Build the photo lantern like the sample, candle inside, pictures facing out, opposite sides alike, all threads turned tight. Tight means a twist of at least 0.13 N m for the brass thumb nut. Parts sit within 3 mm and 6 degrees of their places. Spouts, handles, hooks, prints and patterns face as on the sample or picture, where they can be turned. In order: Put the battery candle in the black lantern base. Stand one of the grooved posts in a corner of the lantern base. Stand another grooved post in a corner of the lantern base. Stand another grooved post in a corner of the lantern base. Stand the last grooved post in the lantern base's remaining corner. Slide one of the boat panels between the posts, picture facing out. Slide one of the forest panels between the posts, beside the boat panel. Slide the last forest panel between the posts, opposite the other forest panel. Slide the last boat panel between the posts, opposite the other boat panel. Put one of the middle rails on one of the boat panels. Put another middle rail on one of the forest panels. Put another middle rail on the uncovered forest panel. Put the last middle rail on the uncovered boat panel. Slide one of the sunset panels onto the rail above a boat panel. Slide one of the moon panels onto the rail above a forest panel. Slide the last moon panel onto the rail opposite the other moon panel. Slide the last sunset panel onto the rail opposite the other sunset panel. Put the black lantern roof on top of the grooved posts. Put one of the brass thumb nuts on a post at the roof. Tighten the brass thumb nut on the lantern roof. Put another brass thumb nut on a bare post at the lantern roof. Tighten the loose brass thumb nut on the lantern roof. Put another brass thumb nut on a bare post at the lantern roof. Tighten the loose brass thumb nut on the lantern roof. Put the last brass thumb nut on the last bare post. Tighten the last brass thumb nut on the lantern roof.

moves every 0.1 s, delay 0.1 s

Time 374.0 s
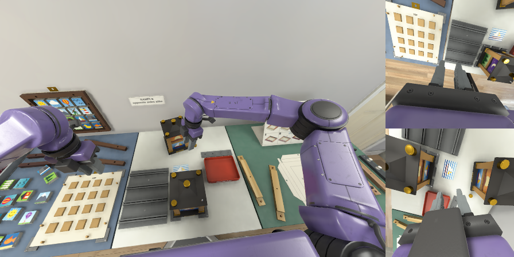C548 R495626338484598490448500585034e580560310 L419604295500600500599500512025e366570233

R517516557498515505500
R515522551498514505500
R511532540499511504500
R508542529500508503500
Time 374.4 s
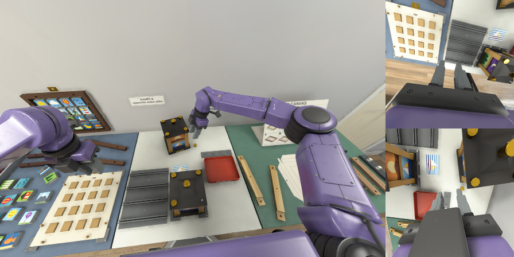C548 R501632358476597490464501593034e579567311 L419604295500600500599500512025e366570233

R504551517501505502500
R503555510
R501552505
R500546503500501500500
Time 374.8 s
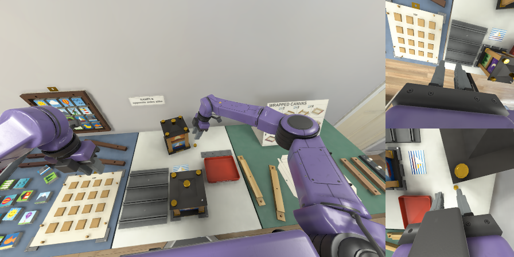C548 R504647366472596491472500596034e577576313 L419604295500600500599500512025e366570233

R499535501
R499526500
R499516500
R500510500
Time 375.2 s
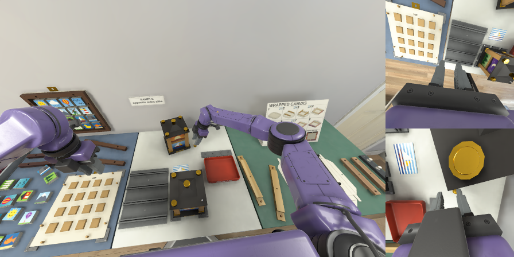C548 R503661366472596491472501596034e573583313 L419604295500600500599500512025e366570233

hold
hold
hold
hold
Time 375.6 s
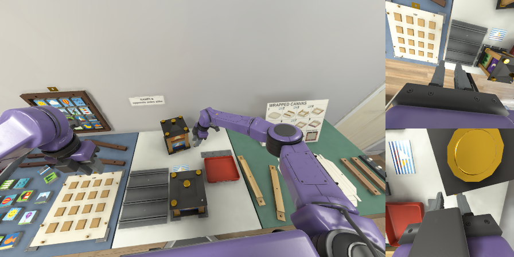C548 R503664367472596492472500596034e573585313 L419604295500600500599500512025e366570234

hold
R500496500
R500493501
R500492503
R501495506
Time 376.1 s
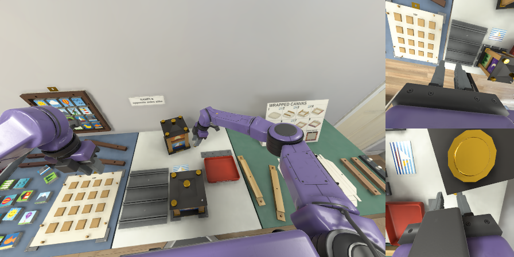C548 R503662367472596492472500596034e573584313 L419604295500600500599500512025e366570234

R500506508
R500517510
R500528508
R500530506
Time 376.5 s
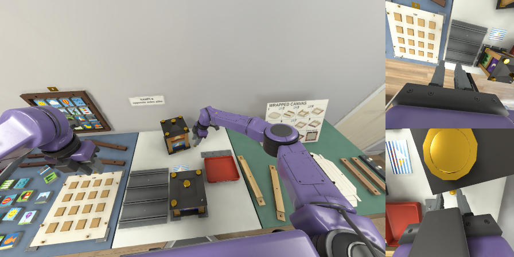C548 R503665370472596491472501596034e571585313 L419604295500600500599500512025e366570234

R500527502
R500520501
R500514500
R500508500
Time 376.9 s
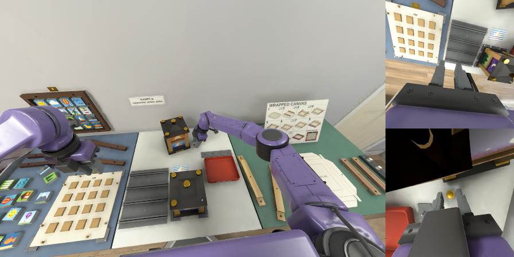C548 R503674371472596491472501596034e566591313 L419604295500600500599500512025e366570234

R500504500
hold
hold
R500500500500500500482
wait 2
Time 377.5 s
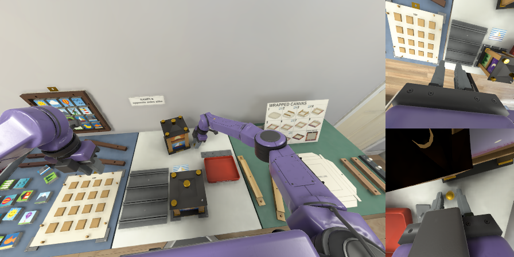C548 R503675371472596492472500596034e565592312 L419604295500600500599500512025e366570234

hold
hold
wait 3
R500495500
R500489500
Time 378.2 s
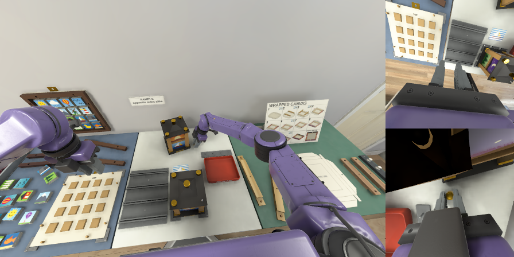C548 R503675371472596492472500596019e565592312 L419604295500600500599500512025e366570234

R500475500
R500463500
R501449500
R500441499
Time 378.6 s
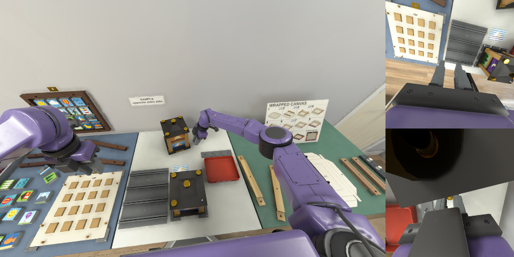C548 R503667371472596492473500596019e568588313 L419604295500600500599500512025e366570233

R500435499
R500435499
R500438500
R500446500
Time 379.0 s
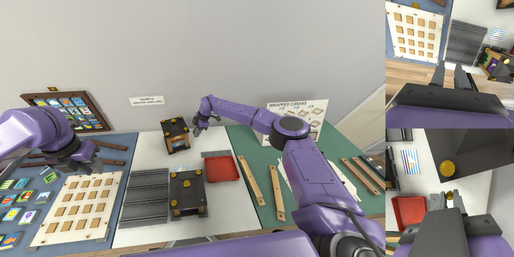C548 R503645371472596492473500596019e573577313 L419604295500600500599500512025e366570234

R500459500
R500473500
R500486499
hold
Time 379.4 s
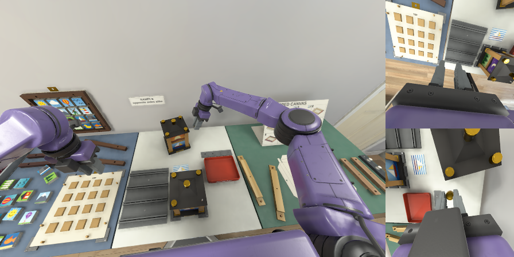C548 R503631371472596492472500596019e574569313 L419604295500600500599500512025e366570234

hold
hold
B499500500
B490500500
B475500500
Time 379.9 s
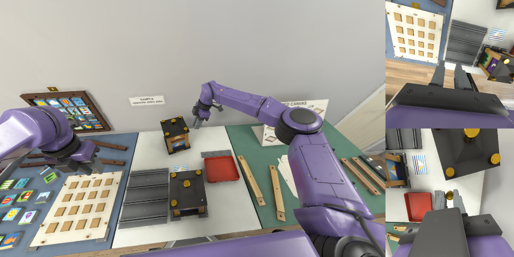C548 R503631370472596492472501596019e574568313 L419604295500600500599500512025e366570233

B460500500
R501496494 B454500500
B459500500
B473500500
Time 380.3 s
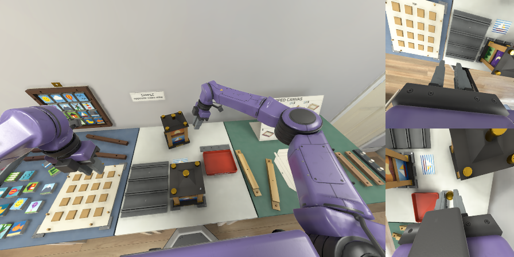C548 R503631370472596491472501596019e574568312 L419605295500600500599500512025e366570233

hold
hold
hold
hold
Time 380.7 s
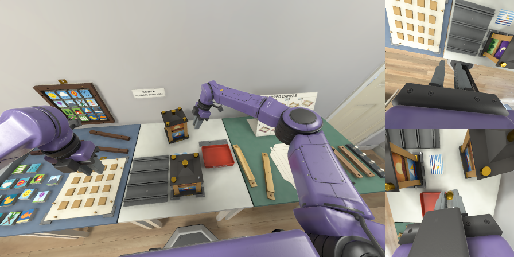C548 R503631371472596492472500596019e574568313 L419604295500600500599500512025e366570234

hold
hold
hold
hold
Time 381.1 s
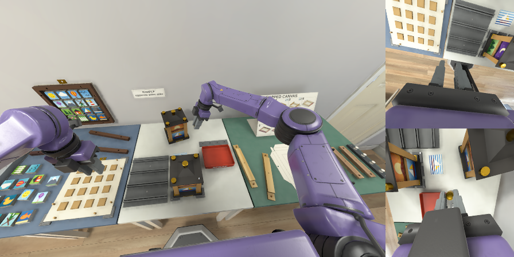C548 R503630371472596492472500596019e574569314 L419604296500600500599500512025e366570235

hold
hold
hold
hold
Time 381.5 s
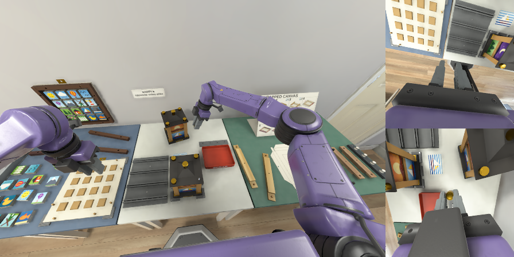C548 R503631370472596491472501596019e574568312 L419604295500600500599500512025e366570233

R500500498500495500500
R500500495500489500500
R501499489500478500500
R502498482500467500500
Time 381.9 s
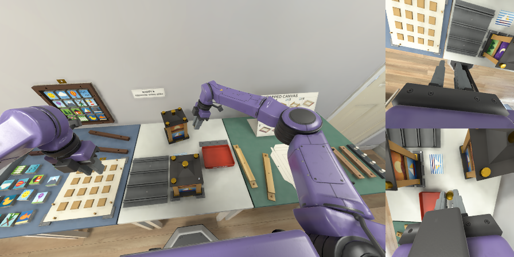C548 R503631370473596490468500595019e574568313 L419604295500600500599500512025e366570233

R502497477500456500500
R502497474500449500500
R503497473499445500500
R504497472499444500500
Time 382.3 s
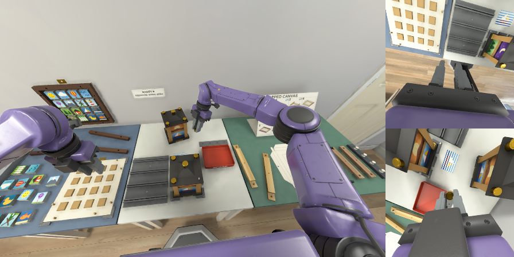C548 R504630363480596480429500571019e571567313 L419604295500600500599500512025e366570234

R504497473499444500500
R504496473500443500500
R504497474500443500500
R505497475500443500500
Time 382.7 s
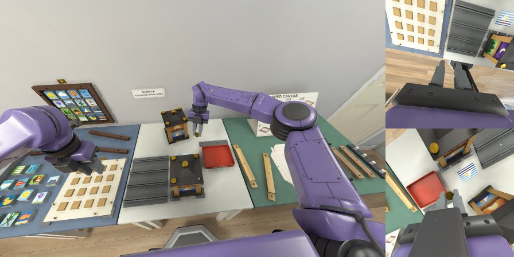C548 R505629354497596471401500512019e567563313 L419604295500600500599500512025e366570234

R504497476499444500500
R504497476499443500500
R504497477499443500500
R504497478500443500500
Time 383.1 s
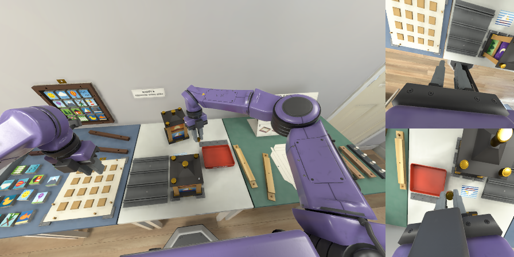C548 R507628345516596475415500448019e565557312 L419604295500600500599500512025e366570234

R503497478500444500500
R502497478500444500500
R501497479499444500500
R501497479499444500500
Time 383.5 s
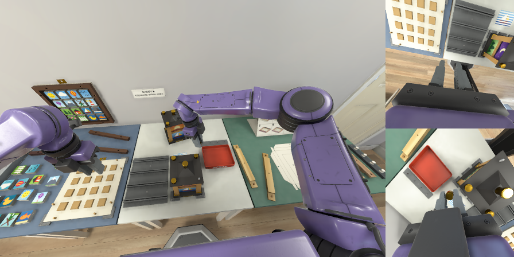C548 R508627338528596490466500406019e566550310 L419604295500600500599500512025e366570234

R500497479499444500500
R500497479499444500500
R499497478499444500500
R498497478499444500500
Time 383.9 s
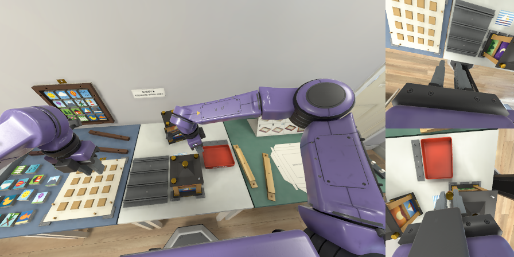C548 R508627331528596509532500405019e569545307 L419604295500600500599500512025e366570234

R497497478500444500500
R497497477500444500500
R497497477500444500500
R496497476499444500500
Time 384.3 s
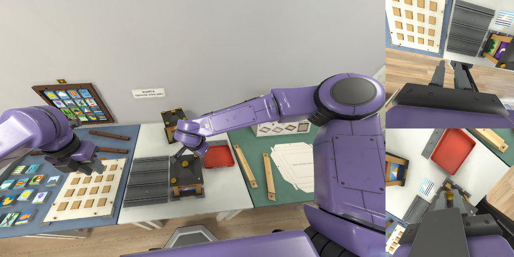C548 R507626323517596524584499445019e575541304 L419604295500600500599500512025e366570234

R496497475499444500500
R496497475499444500500
R497497474499444500500
R497498474499444500500
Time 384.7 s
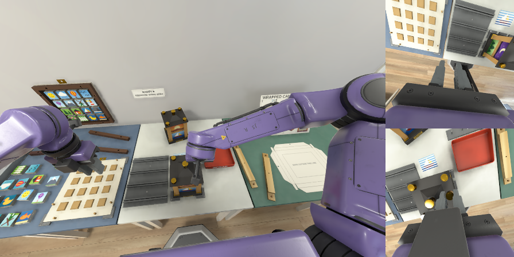C548 R506624315498596529600499509019e584539300 L419604295500600500599500512025e366570234

R497499474499446500500
R497500475500450501500
R498502479500459500500
R498505484500469500500
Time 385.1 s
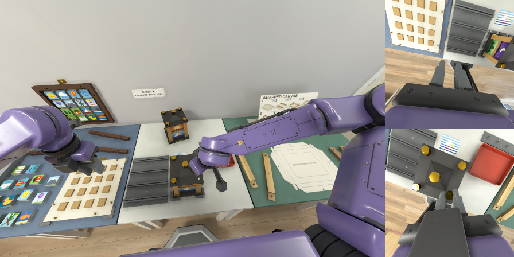C548 R505624306481596521574500567019e594541297 L419604295500600500599500512025e366570234

R499506491500481500500
R499506496
R500504499
R500502500500499500500
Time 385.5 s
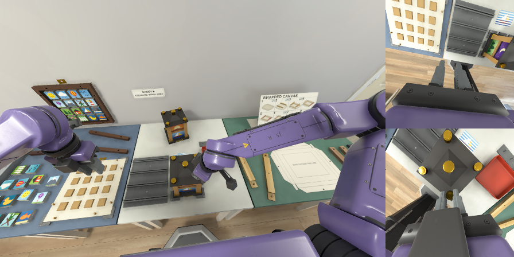C548 R504626302475596515552500585019e596543296 L419604295500600500599500512025e366570234

hold
hold
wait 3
R501501499
R502503499
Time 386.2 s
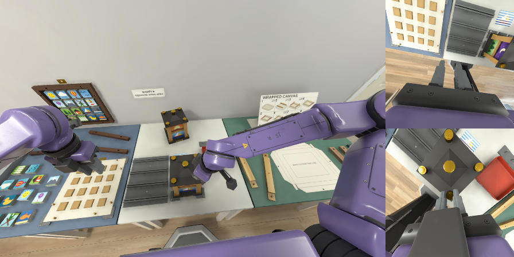C548 R504626302475596515551500586019e596544296 L419604295500600500599500512025e366570234

R502505498500500501500
R502506498
R502507499501500501500
R502507499501500501500
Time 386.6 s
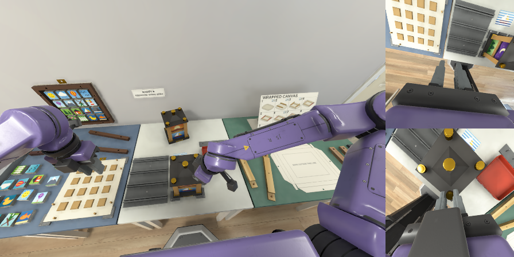C548 R505628301475596515551501586019e597544296 L419604295500600500599500512025e366570234

R502506499
R502506499501500501500
R502506499
R501507500
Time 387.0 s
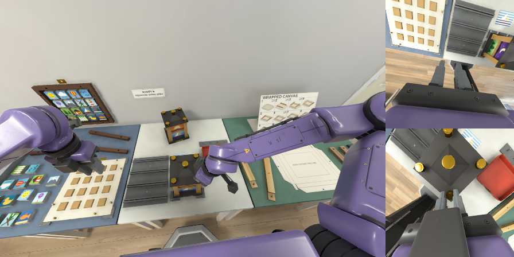C548 R506630301474595516551500586019e597545296 L419604295500600500599500512025e366570234

R501507500
R500509500
R500500500
hold
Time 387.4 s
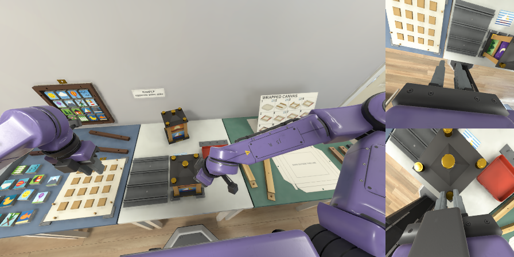C548 R506631302473595517551499586019e598546297 L419604295500600500599500512025e366570234

hold
hold
hold
hold
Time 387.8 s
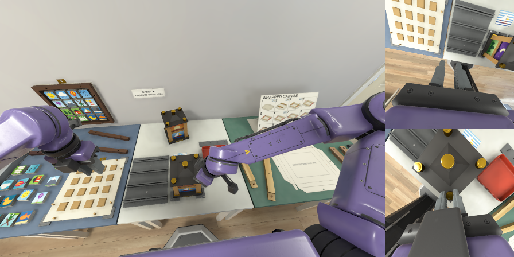C548 R506631301473595516551500586019e597546296 L419604295500600500599500512025e366570233

R500499500
R500498500
hold
R500497499
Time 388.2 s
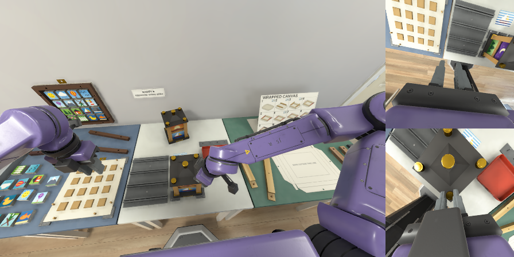C548 R506631301473595516551500586019e597545296 L419604295500600500599500512025e366570233

hold
hold
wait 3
R500501500
R500502500
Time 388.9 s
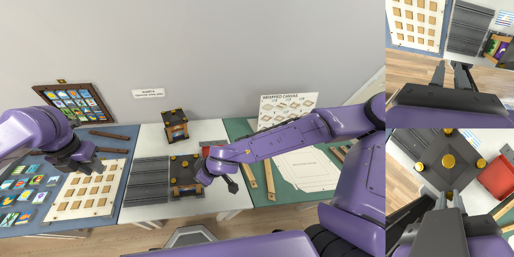C548 R506630301473595516551500586019e598545296 L419604295500600500599500512025e366570234

R500504500
R500506500
R500507499
R500508499
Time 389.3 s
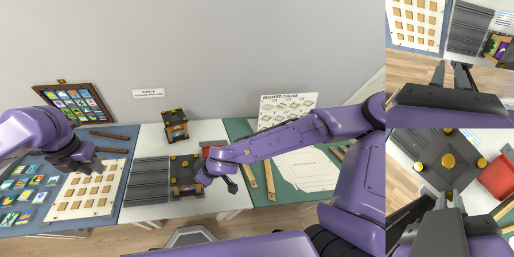C548 R505631301473595516551500586019e597546297 L419604295500600500599500512025e366570234

R500510499
R500500500
hold
hold
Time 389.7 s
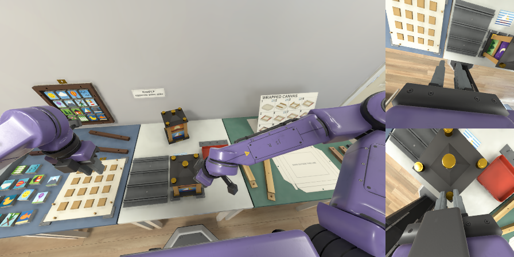C548 R506631301473595517551499586019e597545297 L419605295500600500599500512025e366570234

hold
hold
hold
R500498500
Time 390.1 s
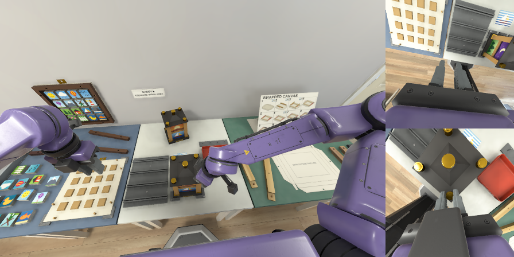C548 R505631301473595516551500586019e597545297 L419604295500600500599500512025e366570234

R501497500
R501497501
R502498501
R501499501
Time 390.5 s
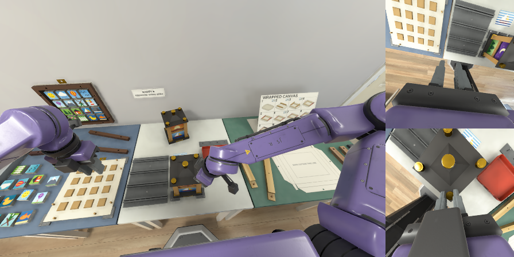C548 R506630301473595516551500586019e598545296 L419604295500600500599500512025e366570234

hold
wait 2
R500502500
R500504500
R500506500
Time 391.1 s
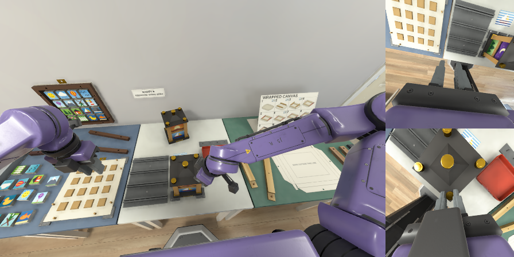C548 R506630301473595516551500586019e598545296 L419604295500600500599500512025e366570234

R500507500
R500508500
R500509500
R500499501
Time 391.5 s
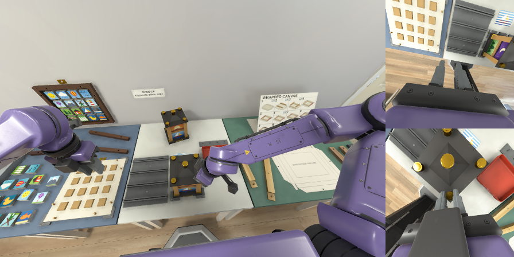C548 R506632302473595516551500586019e597546297 L419604295500600500599500512025e366570234

hold
hold
hold
hold
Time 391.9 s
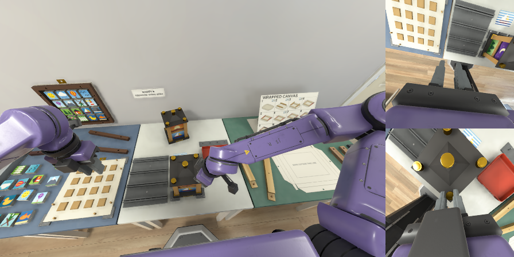C548 R506631301473595516551500586019e597545297 L419604295500600500599500512025e366570234

hold
R500499500
R500497500
R501497499
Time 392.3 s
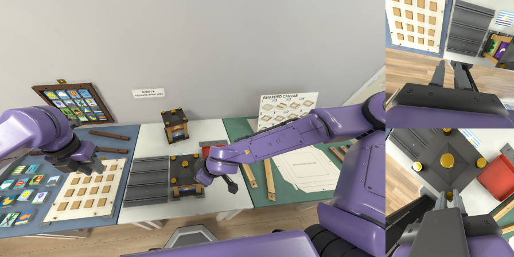C548 R506631301473595516551500586019e597545296 L419604295500600500599500512025e366570233

R501497498
hold
hold
hold
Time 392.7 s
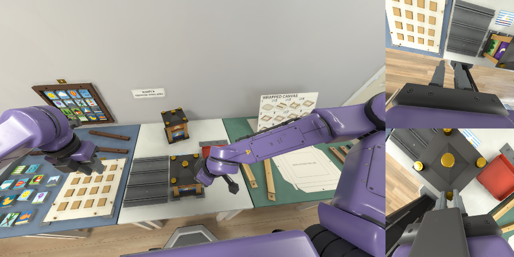C548 R506630301473595516551500586019e598545296 L419604295500600500599500512025e366570234

hold
R500502500
R500505500
R500507500
R500507500
R500507500
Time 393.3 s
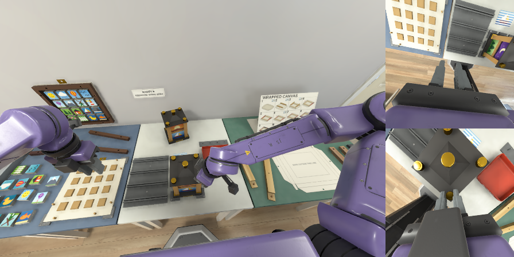C548 R506632301473595516551500586019e597545297 L419604295500600500599500512025e366570234

R500506500
hold
hold
hold
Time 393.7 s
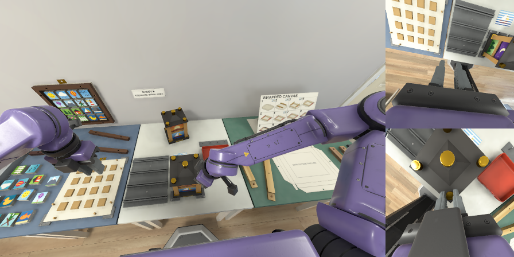C548 R506633301473595516551500586019e597546297 L419604295500600500599500512025e366570234

R500500500500500500500
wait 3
R500500500500500500510
R500500500500500500507
hold
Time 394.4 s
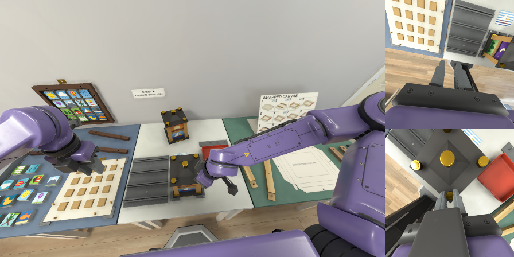C548 R506633301473595516551500586029e597546297 L419604295500600500599500512025e366570234

R500501500499500498500
R501502500497500496500
R501502500495500492500
R501502499492500488500
